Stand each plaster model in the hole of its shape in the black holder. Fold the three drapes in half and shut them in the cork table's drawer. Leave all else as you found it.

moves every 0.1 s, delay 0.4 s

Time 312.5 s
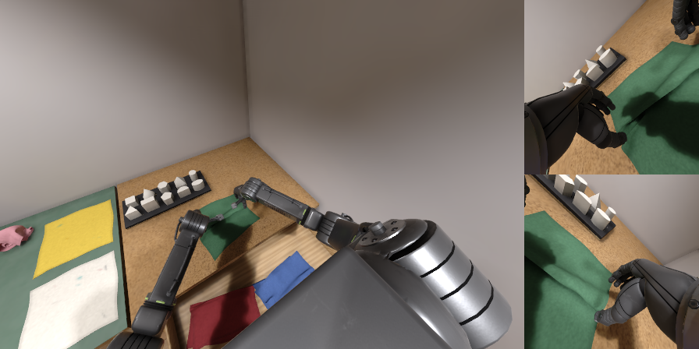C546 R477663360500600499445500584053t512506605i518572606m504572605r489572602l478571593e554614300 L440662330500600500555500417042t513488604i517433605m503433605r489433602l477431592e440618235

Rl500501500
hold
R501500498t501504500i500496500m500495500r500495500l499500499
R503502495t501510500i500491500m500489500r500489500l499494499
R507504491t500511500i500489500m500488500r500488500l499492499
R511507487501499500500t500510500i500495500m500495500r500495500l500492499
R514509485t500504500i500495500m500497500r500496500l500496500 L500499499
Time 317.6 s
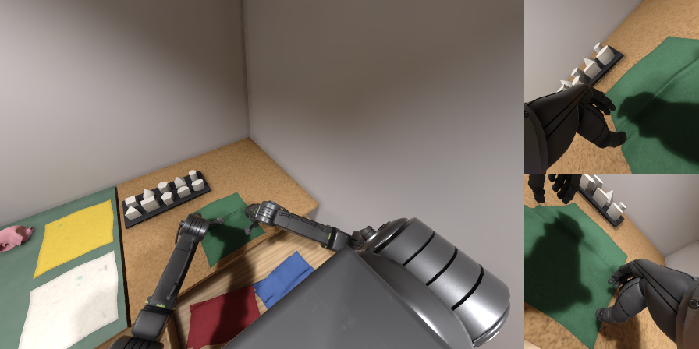C546 R490668340501600500445501583045t512510604i518568605m504567605r489568602l477570592e571616286 L440665329500600500554500416040t513487604i517435605m503434605r489434602l477433592e440619234

R487508522 L500509498
R491510515 L500507498
R495511507 L500505498
R498509501 L500503499
L500501499
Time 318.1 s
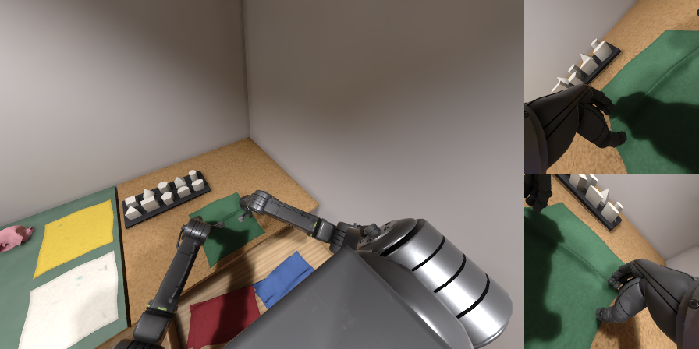C546 R483668350501600500445501583044t512511604i518568605m504567605r489568602l477570592e562617293 L441670328500600500554500416040t513487604i517435605m503434605r489434602l477433592e440619233

hold
hold
R500500499 L500501499
R500501499 L500502499
R500503499501501501500 L500504499
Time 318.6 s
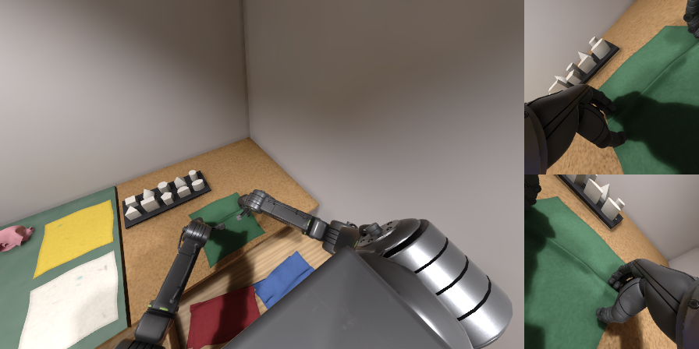C546 R481672354501600500445501583044t512511604i518568605m504567605r489568602l477570592e558617294 L441672327500600500554500416040t513487604i517435605m503434605r489434602l477433592e441619233

R500505499 L500506499500499500500
R500505499 L500506499
R500504499 L500505499
hold
hold
hold
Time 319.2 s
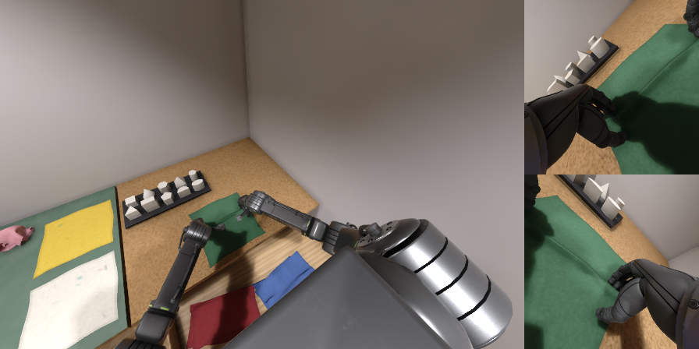C546 R481673354500600500445500584044t512511604i518568605m504567605r489568602l477570592e557617294 L441673327500600500554500416040t513487604i517435605m503434605r489434602l477433592e441619233

Rt500505500i500495500m500495500r500495500l500495500 Lt500495500i500505500m500505500r500505500l500503500
hold
Ri500495500r500495500l500496500 Li500505500r500505500
Ri500496500m500495500r500495500l500496500 Lt500496500i500505500m500505500r500505500l500503500
Rt500505500i500496500m500495500r500495500l500495500 Li500505500m500505500r500505500
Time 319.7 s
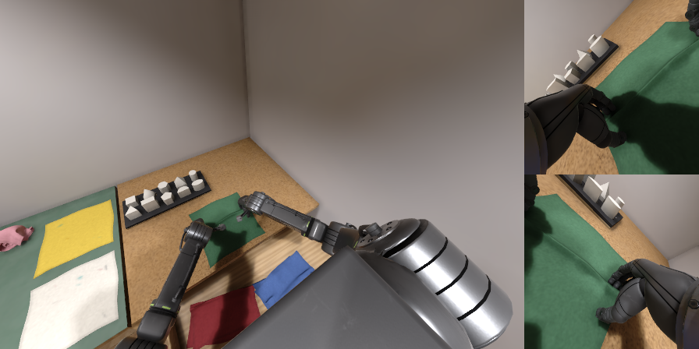C546 R481674354500600501445499584044t512511604i518568605m504567605r489568602l477570592e557618294 L440674328500600500555500417040t513487604i517435605m503435605r489434602l477433592e442619234

Ri500496500m500495500r500495500 Lt500497500i500506500m500505500r500504500l500503500
Rt500506500i500496500m500495500r500495500l500495500 Lt500496500i500506500m500505500r500504500l500503500
Ri500496500m500495500r500494500l500495500 Li500507499m500505500r500504500l500504500
Rt501506500i500496500m500495500r500494500l500495500 Lt500496500i500508499m500505500r500504500l500504500
Rt501507500i500496500m500495500r500494500l500495500 Lt500496500i500507499m500505500r500504500l500505500
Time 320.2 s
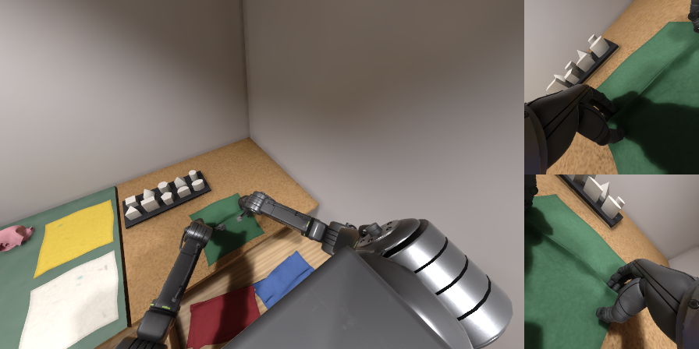C546 R481674354500600500445499584036t512512604i517560605m504560605r489559602l477561592e557617294 L440674328500600500555501417028t513481604i517440606m503442605r489442602l477438592e442619234

Ri500496500m500495500r500494500l500495500 Lt500496500i500506500m500505500r500504500l500505500
R500502500t501503500i500496500m500495500r500494500l500495500 L500502499500500500500t500495500i500505500m500505500r500505500l500506500
Ri500496500m500495500r500494500l500495500 Lt500495500i500505500m500505500r500505500l500506500
Ri500495500m500495500r500494500l500495500 L500502499t500495500i500506500m500505500r500505500l500506500
Ri500495500m500495500r500494500l500495500 Lt500494500i500507500m500505500r500505500l500506499
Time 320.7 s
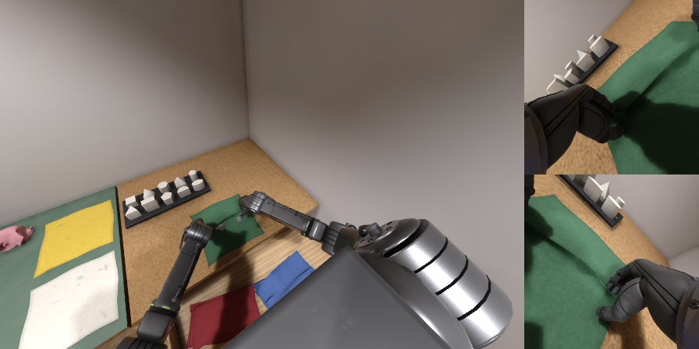C546 R481674354500600500445500584028t512513605i517554605m504553605r489550602l477554592e557618294 L440674328500600500555500417016t513477605i517448605m503449605r489448602l477444592e441619234

Ri500495500m500495500r500494499l500494500 Lt500493500i500508499m500506500r500505500l500506499
Ri500495500m500495500l500494500 Lt500494500i500503499m500506500r500505500l500506500
Ri500495500m500495500l500495500 Lt500493500r501505500l500505500
Ri500495499m500495500 Lt500492499m501501499l501504500
Ri500495499m500496500 Lt500490499
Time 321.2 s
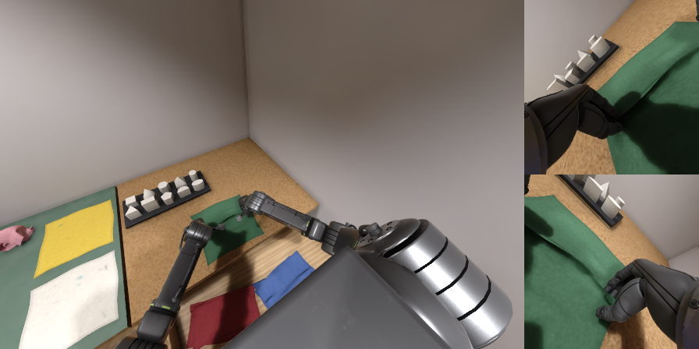C546 R481674354500600500445500584022t512512605i517547605m504546605r489541603l477546592e557617294 L440674328500600501555501417004t513471605i517452607m503457606r489456602l477454592e442619234

Rt501522496i499493497m500497498 Lt502482493i500509497m501507497r500501500
Rt503537489i498486494m501493496 Lt503469484i499517493m501512495
Rt505545481i498483490m501490494 Lt505459474i498524488m501515492
Ri498485491 Lt505461476
hold
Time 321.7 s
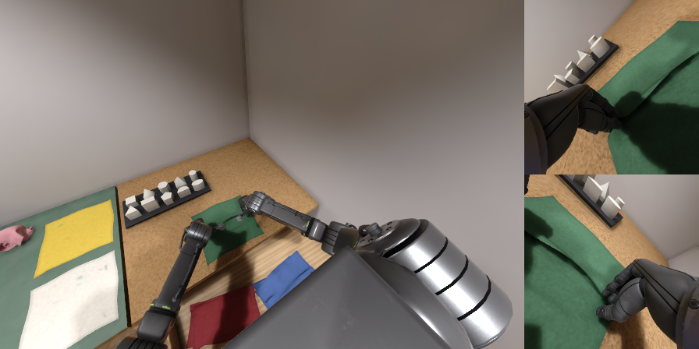C546 R481674354500600501445499584014t513513605i517540605m504539605r489538602l477540592e557617294 L440674328500600501555501417000t513467606i517454606m503457606r490462602l477460592e442619234

Rt504536481i497483490
Rt504537481
hold
hold
R500498499t504537480 L500500497500500500500
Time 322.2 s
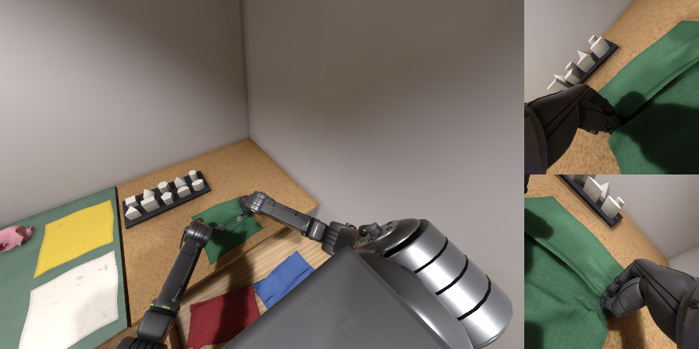C546 R481674354500600501445499584000t513526604i517536603m504535603r489538602l477540592e557618294 L440674328500600501555501417000t513463605i518455606m504460606r490462602l477460592e442619234

R500495499501500501500 L500497497
R500490500 L501492497501500501500
R500486499502500501500 L501486498502500501500
R500483499502500501500 L501483498502500502500
R500482499502500501500 L500482497502500502500
R500482499502500502500 L500483497502501502500
R500482499502500502500e506496504 L500483497502501501500
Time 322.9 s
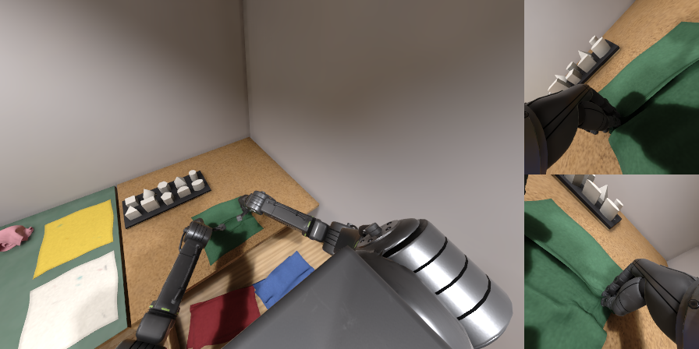C546 R481673354499600501445498584000t513528604i518536603m504535603r489538602l477540592e558617294 L441673327500600501555501417000t513463605i518454606m504460606r490462602l477460592e442619233

R499485499 L501486498502500501500
R500488500502500501500 L501489498
L500493499
R500496499 L500496499501500500500
hold
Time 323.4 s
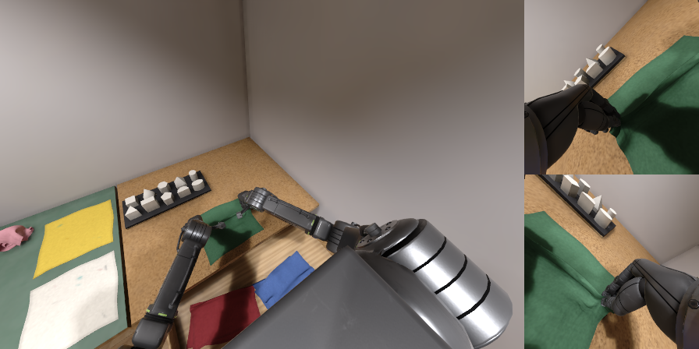C546 R481665354497600504446494584000t513528604i518536603m504535603r489538602l477540592e560617294 L441665327497600504555505416000t513463605i518454606m504460606r490462602l477460592e441620231

hold
hold
hold
R500496497 L500496498501500501500
R500491496501500501500 L500491496502500502500
R500485493503500502500 L500485493503500502500e494502493
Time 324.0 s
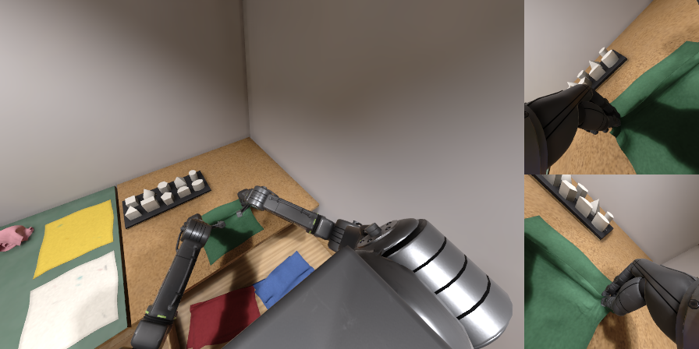C546 R481663354496600506446493584000t513528604i518537604m504535603r489538602l477540592e561616295 L441663327497600506555507417000t513463605i518454606m504460606r490462602l477460592e441621230

R500481492504500502500 L500481491505500503500
R500478490504500502500 L501478490505500503500m501512493
R500477490504500502500 L501477490505500504500
R499477489504500503500 L500477490505500504500
R498478489505500503500 L498478489506500504500
R497479487505500503500 L497479488506500504500
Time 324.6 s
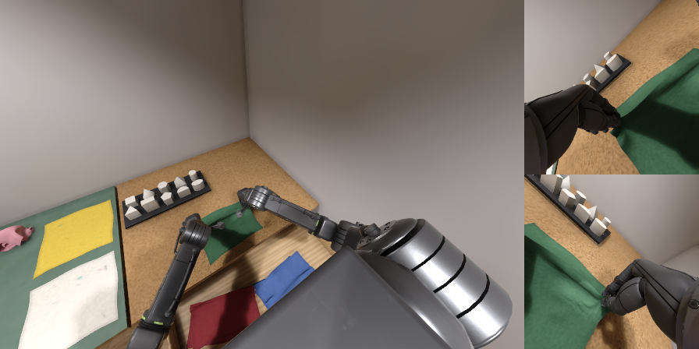C546 R481658353494599508446490583000t513528604i518537604m504535603r489538602l477540592e563616294 L441659325494599509555511417000t513463605i518454606m504460606r490462602l477460592e439621228

R495479487505500502500 L495479487506500504500
R493480486504500503500 L494480486505500504500
R492481485504500503500 L493481486505500503500
R491483485504500503500 L492483485505500503500
R491483485505499503500 L490482485506500504500
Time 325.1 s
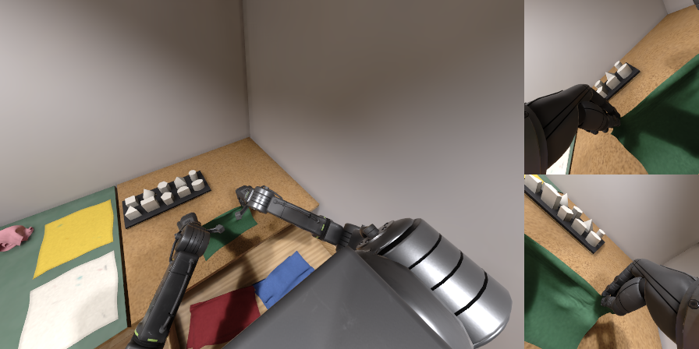C546 R481649349490598515446482582000t513528604i518537604m504535603r489538602l477540592e566616291 L441649322489598517554520418000t513463605i518454606m503461606r490462602l477460592e438623222

R490483484505500503500 L489483484506500504500
R489483484505500503500 L490484484506500504500
R489484484504500503500 L490484484505500503500e501503481
R489485485504500503500 L489485484505500503500e502503481
R491487486504500502500 L491487486504500503500
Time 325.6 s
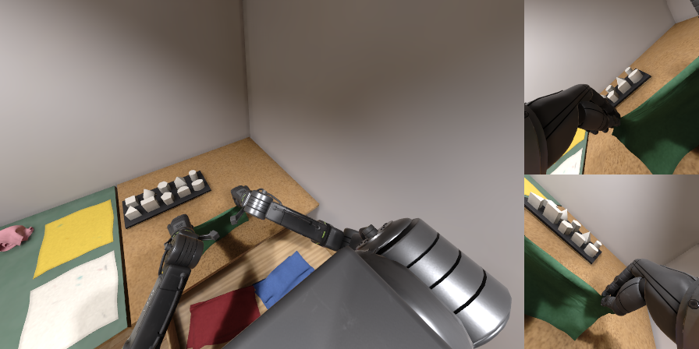C546 R477640343486597522447474581000t513528604i518537604m504535603r489538602l477540592e566618289 L437640316483595526552531420000t513463605i518454606m503461606r490462602l477460592e435624216

R493489489503500502500 L493490489504500503500
hold
L498497497
R500499499
hold
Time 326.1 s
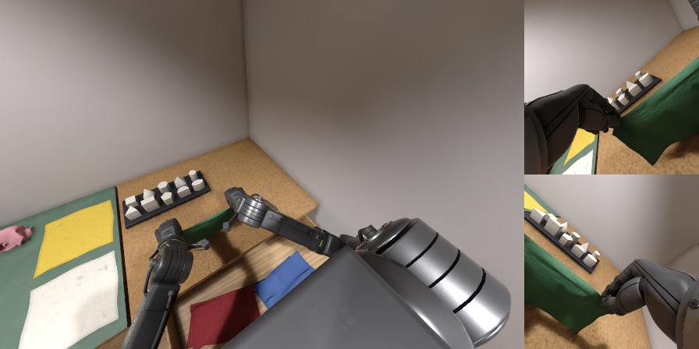C546 R473634338482595527448468579000t513528604i518537604m504535603r489538602l477540592e563620286 L433634310479592532550538423000t513463605i518454606m503461606r490462602l477460592e433625208

hold
hold
hold
hold
hold
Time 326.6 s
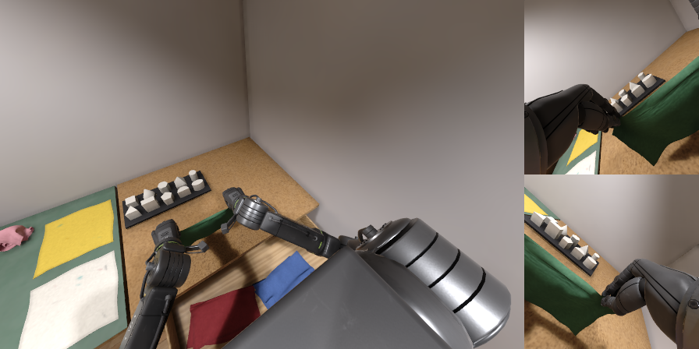C546 R471633336481594528448466579000t513528604i518537604m504535603r489538602l477540592e562620285 L432633309478591534550541423000t513463605i518454606m503461606r490462602l477460592e433625206

hold
hold
hold
hold
hold
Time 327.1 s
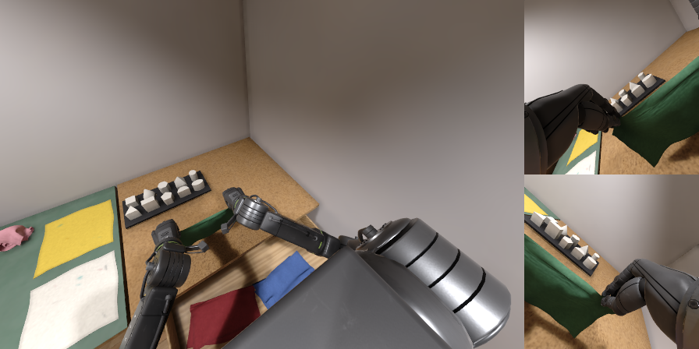C546 R472633336481594528448466579000t513528604i518537604m504535603r489538602l477540592e562620285 L432633309478591534550541423000t513463605i518454606m503461606r490462602l477460592e433625206

hold
hold
hold
hold
hold
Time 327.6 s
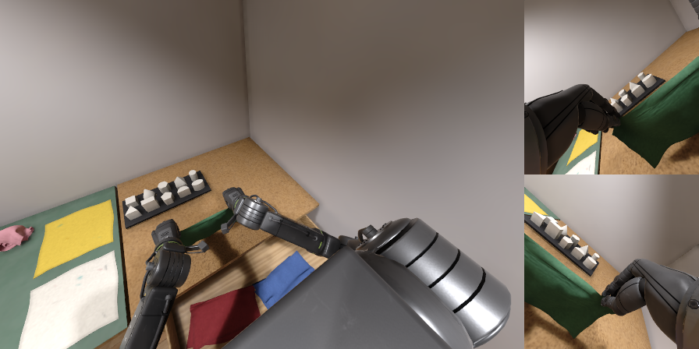C546 R472633336481594528448466579000t513528604i518537604m504535603r489538602l477540592e562620285 L432633309478591534550541423000t513463605i518454606m503461606r490462602l477460592e433625206

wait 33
R501500493501500500500 L501499493
R502500485 L502500486
R504500475501500501500e508502488 L504500475
R505500467501500501500 L505500468501500501500e507502469
R506501464502500501500 L506500464e514502463
R506501462502500501500 L506501463501500501500e513501461
R506501462502500501500 L505501462
R506501462502500501500 L505501462
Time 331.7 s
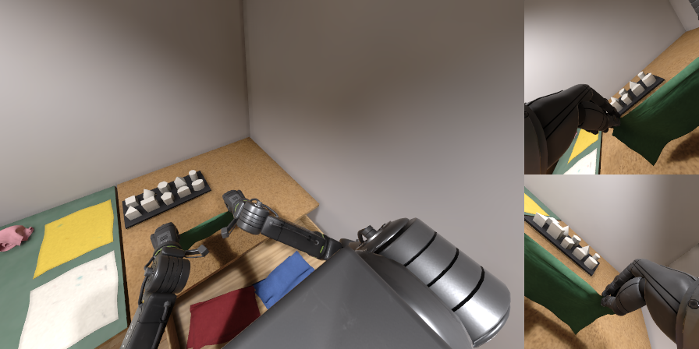C546 R472633332481594529449465578000t513528604i518537604m504535603r489538602l477540592e563621282 L432633305478591534550541423000t513463605i518454606m503461606r490462602l477460592e433625202

R506501463 L505501463501499501500
R506502462502500501500 L506502463
R506504463 L507504463
R506507464502499501500 L507507464
R505513469500499500500 L505512469e497485466
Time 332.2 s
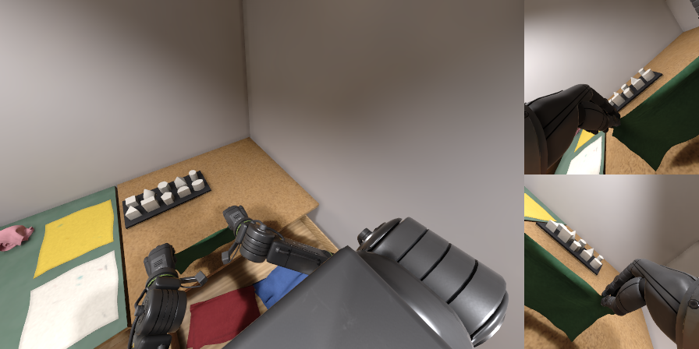C546 R474633319480593531449463577000t513528604i518537604m504535603r489538602l477540592e567622273 L434633292477591535549542424000t513463605i518454606m503461606r490462602l477460592e436625186

R504518475 L504518475499500499500
R503523483497500499500 L503523483497500498500
R502526489496500498500e503499495 L502526490496500497500
R501527495496500497500e501500499 L501527495496500497500
R501528498496500497500e500500501 L500528497496500498500
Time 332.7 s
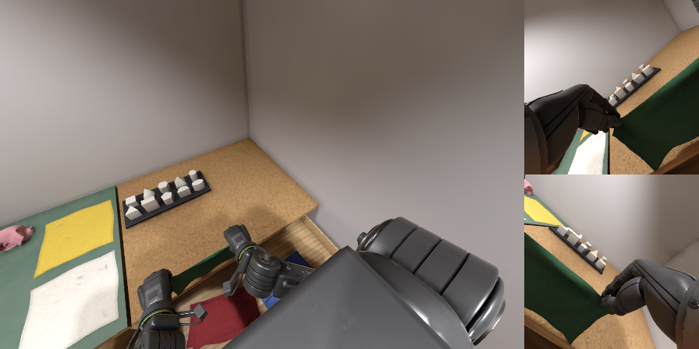C546 R477635304478592534449460576000t513528604i518537604m504535603r489538602l477540592e572622261 L437635276476590536550543425000t513462605i518454606m503461606r490462602l477460592e437620170

R501528499496500497500e499500500 L500528498496500498500
R501528499496500497500e499500500 L500528498496500498500
R501528498496500498500e498501500 L501527498496500497500
R501527498496500498500e498501500 L501527498496500497500
R501526498496500498500e498501500 L501526498496500497500
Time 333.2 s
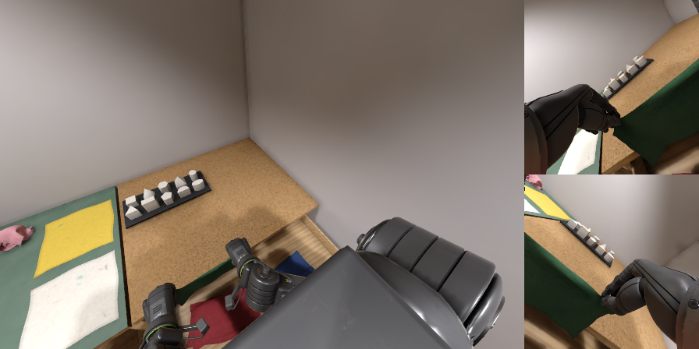C546 R478645298481593530448464578000t513528604i518537604m504535603r489538602l477540592e573622258 L438645270479592532551539423000t513462605i518454606m503461606r490462602l477460592e437617165

R502524497496500498500e498501500 L502525497496500498500
R503519495497500498500e499500499 L503519495497500498500
R504514494498500498500 L504514494
R505510492498500499500 L505510493498500499500
R506509492498500499500 L506509492498500499500
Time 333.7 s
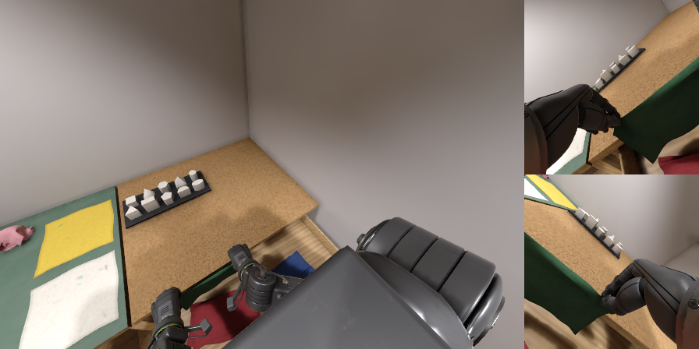C546 R478659297484596524447471580000t513529604i518537604m504535604r489538602l477540592e573622258 L438659269483595526552532421000t513462605i518454606m503461606r490462602l477460592e437618166

R506508492 L506508491498500499500
R506508492499500499500 L506507491
R506508492499500499500 L506508492498500499500
R505508492498500499500 L505508492
R505507493 L505507493
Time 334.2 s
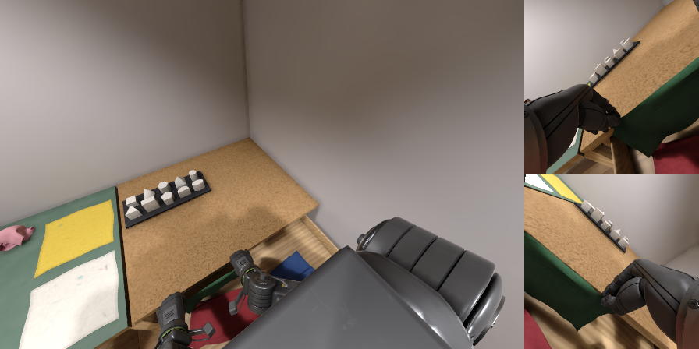C546 R479666294487597520446476581000t513529604i518537604m504535604r489538602l477540592e573622257 L439665267485596523553528420000t513462605i518454606m503461606r490462602l477460592e439618166

R503505495499500499500 L504505495499500499500
R502503497 L502503497
L501501499
hold
hold
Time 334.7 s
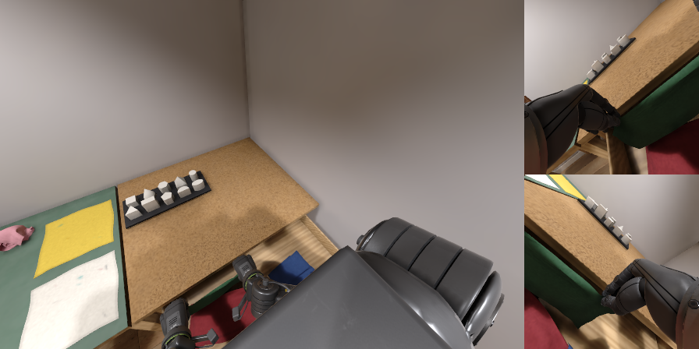C546 R482669291488598518446478581000t513529604i518537604m504536604r489538602l477540592e575621255 L442669264486597521553525419000t513462605i518454606m503461606r490462602l477460592e440617164

hold
hold
hold
hold
hold
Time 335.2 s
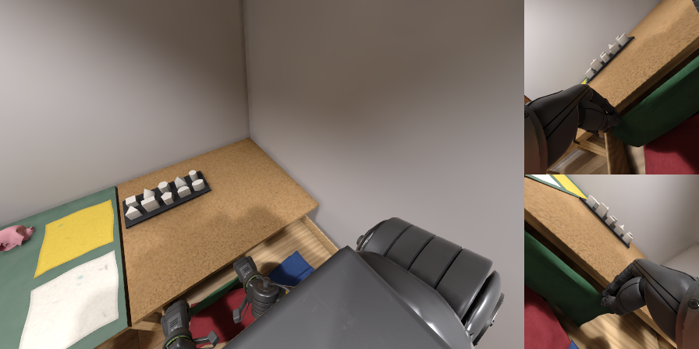C546 R482670290489598518446479581000t513529604i518537604m504536604r489538602l477540592e575621254 L442670263487597520553524419000t513462605i518454606m503461606r490462602l477460592e440617163

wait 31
R501500498 L500501501
R502502497 L500503502
R504503495 L499506503499500499500
R505505494499501500500 L499507503
R505506493 L498508503498500499500
R504507493 L498509503498500499500
R503508495 L499510501498500499500
R502510496499500499500 L502511498498500499500
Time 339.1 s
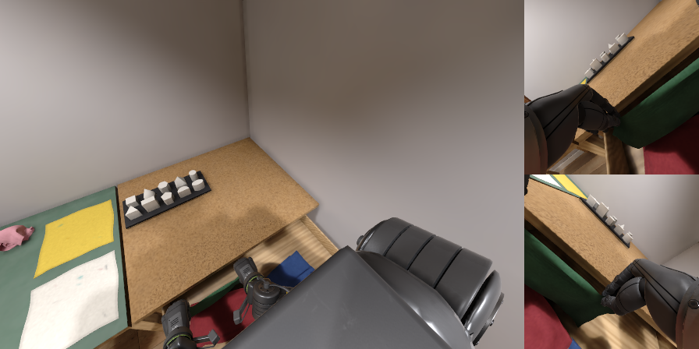C546 R483670289488598518446479581000t513529604i518537604m504536604r489538602l477540592e575621254 L442671263487597520553524419000t513462605i518454606m503461606r490462602l477460592e440617164

R503511496498500499500 L505511493497500498500
R504512493497500498500 L508511489497500498500
R507513490497500498500 L509511487497500498500
R509513487497500498500 L509511486497500498500e501497494
R510512486497500498500 L509511486497500498500e500497495
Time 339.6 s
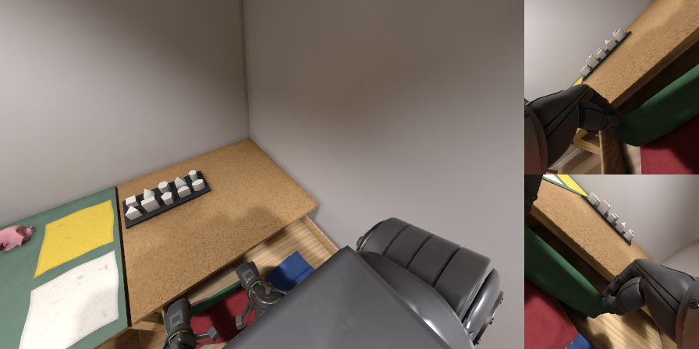C546 R484674287489598517446480582000t513529604i518537604m504536604r489538602l477540592e576620252 L442675264488598517554521418000t513462605i518454606m503461606r490462602l477460592e440618166

R510513486497500498500 L509512487497500498500i497525488
R509513486497500498500 L508513487497500498500
R509514486496500498500e503499498 L508513487497500498500
R508514487496500498500e502499499 L508513488497500498500
R508515488497500498500m501492495e502499499 L508515489497500498500
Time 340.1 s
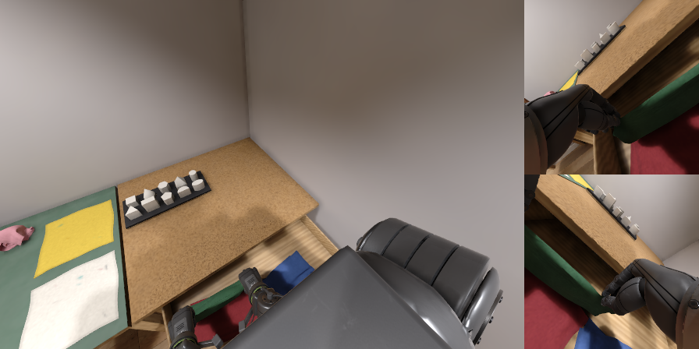C546 R487678283491599513446484583000t513529604i518537604m504536604r489538602l477540592e577620250 L445679259491599513554516418000t513462605i518454606m503461606r490462602l477460592e441618164

R508516488497500498500 L507516490497500498500
R508517489497500497500 L507516490497500498500
R507517489496500497500 L506516490497500498500
R507518490496500497500 L505517491497500498500
R506517491 L505517492496500498500
